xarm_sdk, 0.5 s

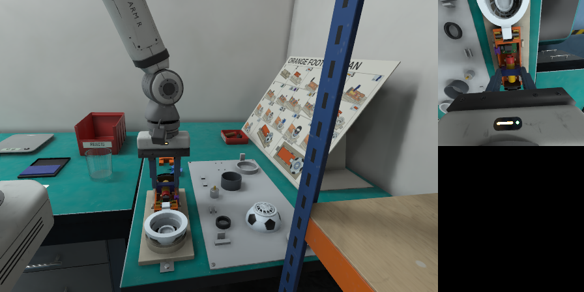R 186 -351 66, 0 0 -100, 0 100 0, 40. Base. Camera -334 -360 359, 91 -20 -36, -20 -98 5
arm.set_servo_cartesian([186.4, -351.1, 66.3, -179.8, -0.1, -179.9])
arm.set_gripper_position(310)
base.move(0.0, 0.0, 0.0)

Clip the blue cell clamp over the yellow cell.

arm.set_servo_cartesian([186.6, -351.2, 60.4, -179.8, -0.1, -179.9])
arm.set_gripper_position(11)
